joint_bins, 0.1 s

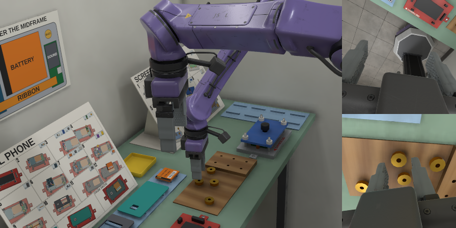R joints 111 4 27 79 -29 -50 57, 550 -115 52, 0 0 -100, -6 -100 0, 39. L joints 152 36 33 89 -12 -102 57, 518 277 394, 0 0 -100, 0 -100 0, 94. Torso joints 795. Base. Camera 328 1031 803, 22 -88 -43, -97 -21 -7

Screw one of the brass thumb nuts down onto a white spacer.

127 128 128 127 128 129 128 106 128 128 128 128 128 128 128 255 128 128 128 128
